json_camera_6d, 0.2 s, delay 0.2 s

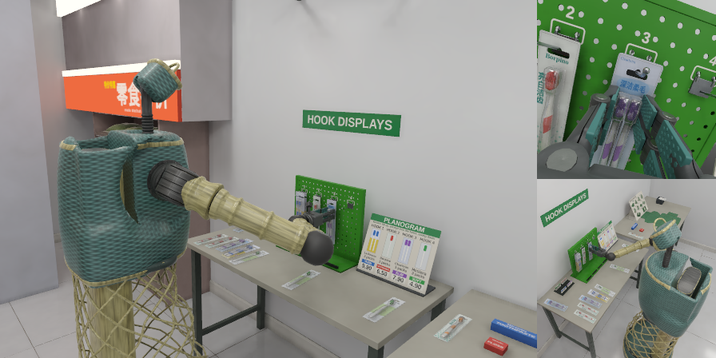R 297 171 1954, 74 -16 66, 68 16 -72, 31. Base. Camera 798, 2 -98 -21
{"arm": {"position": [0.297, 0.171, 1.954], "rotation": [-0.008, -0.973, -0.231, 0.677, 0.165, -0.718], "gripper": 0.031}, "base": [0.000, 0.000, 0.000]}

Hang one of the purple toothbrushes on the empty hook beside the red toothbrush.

{"arm": {"position": [0.298, 0.172, 1.956], "rotation": [-0.008, -0.973, -0.231, 0.677, 0.165, -0.718], "gripper": 0.027}, "base": [0.000, 0.000, 0.000]}
